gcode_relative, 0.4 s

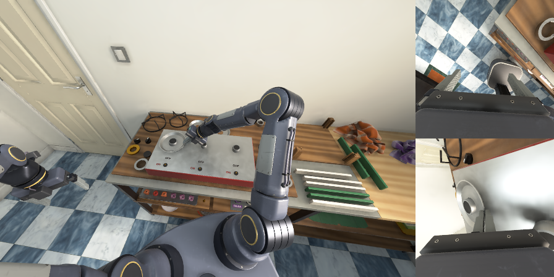R 558 -65 941, 31 63 -71, -30 -64 -71, 2. L 382 409 1027, 0 0 -100, 17 -99 0, 110. Base. Head -18 49. Camera 47 -24 1544, 62 -21 -75, -32 -95 0

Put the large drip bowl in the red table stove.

T1 G91 G1 X-0.1 Y0.6 Z-2.2 A-0.2 B0.1 C0.0 S12.5
